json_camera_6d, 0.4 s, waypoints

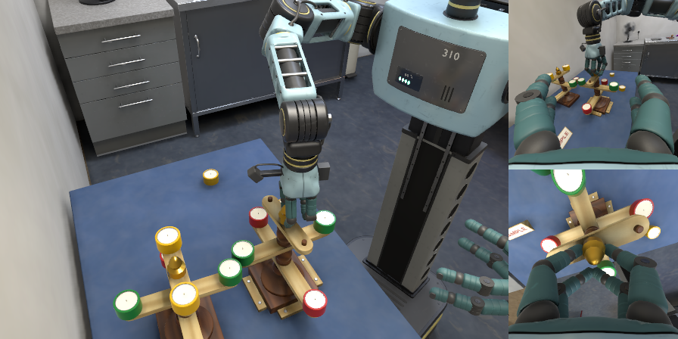R 82 87 789, 2 75 66, -9 -66 74, 24, tips 19 -19 130, 19 21 131, -19 4 126, -19 -6 126. L 293 128 582, -78 -35 53, 63 -40 67, 112, tips 19 66 131, 19 -66 131, -19 -66 131, -19 66 131. Base. Camera 808, -1 -76 -65
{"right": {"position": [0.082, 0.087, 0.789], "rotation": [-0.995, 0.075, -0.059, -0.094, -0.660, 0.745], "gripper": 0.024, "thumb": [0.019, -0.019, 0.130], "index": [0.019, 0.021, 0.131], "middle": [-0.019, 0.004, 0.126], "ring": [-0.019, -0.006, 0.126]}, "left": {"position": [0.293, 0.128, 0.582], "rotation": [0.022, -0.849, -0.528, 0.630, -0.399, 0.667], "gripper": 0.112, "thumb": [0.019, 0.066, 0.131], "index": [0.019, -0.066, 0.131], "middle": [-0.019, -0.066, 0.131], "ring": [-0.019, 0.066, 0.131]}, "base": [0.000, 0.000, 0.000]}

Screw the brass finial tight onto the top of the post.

{"right": {"position": [0.074, 0.097, 0.776], "rotation": [-0.554, -0.530, 0.641, 0.832, -0.379, 0.406], "gripper": 0.009, "thumb": [0.019, 0.004, 0.120], "index": [0.019, -0.016, 0.111], "middle": [-0.019, -0.015, 0.113], "ring": [-0.019, 0.014, 0.114]}, "left": {"position": [0.294, 0.128, 0.583], "rotation": [0.022, -0.850, -0.526, 0.630, -0.397, 0.668], "gripper": 0.112, "thumb": [0.019, 0.066, 0.131], "index": [0.019, -0.066, 0.131], "middle": [-0.019, -0.066, 0.131], "ring": [-0.019, 0.066, 0.131]}, "base": [0.000, 0.000, 0.000]}
